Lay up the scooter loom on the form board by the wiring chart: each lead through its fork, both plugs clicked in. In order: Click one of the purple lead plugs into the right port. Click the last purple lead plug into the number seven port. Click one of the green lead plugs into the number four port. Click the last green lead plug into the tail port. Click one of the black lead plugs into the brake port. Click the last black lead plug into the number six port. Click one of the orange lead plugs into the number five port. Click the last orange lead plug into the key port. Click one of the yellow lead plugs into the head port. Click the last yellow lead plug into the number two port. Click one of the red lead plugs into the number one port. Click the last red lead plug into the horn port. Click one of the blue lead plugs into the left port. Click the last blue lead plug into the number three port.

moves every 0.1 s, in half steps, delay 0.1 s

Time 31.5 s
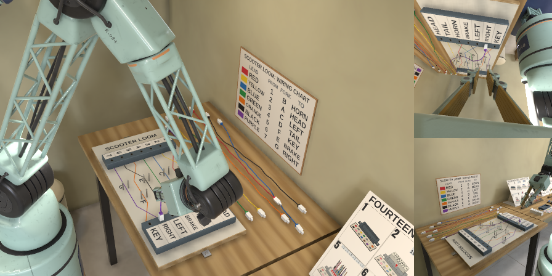C536 R478706468462564567413500451024e452551433

R500500500
B500500507
B500500518
B500500532
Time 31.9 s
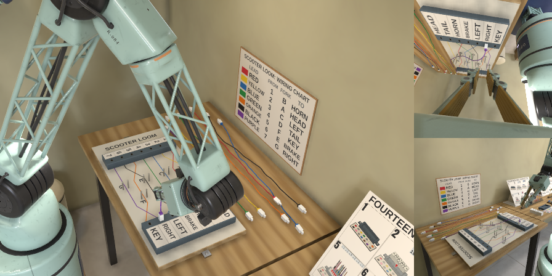C536 R478706469461563567413500450024e453551433

B500500544
B500500555
B500500564
B500500571
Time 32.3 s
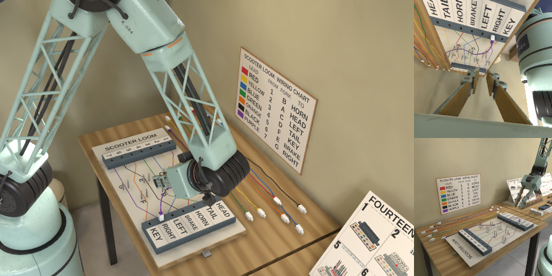C536 R475706483452563561421500438024e455551443

B500500576
B500500578
B500500578
B500500575
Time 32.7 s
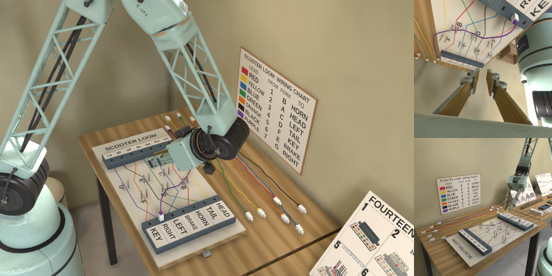C536 R467706505440564548437499422024e456551461

B500500571
B500500564
B500500555
B500500544
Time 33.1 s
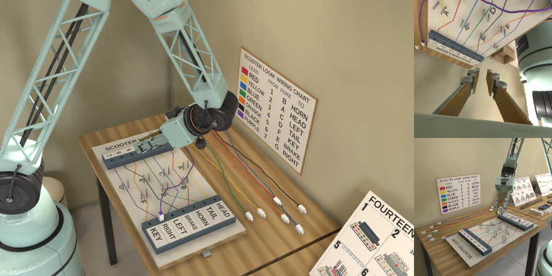C536 R455706522431564535454499411024e454551478

B500500531
B500500518
hold
hold
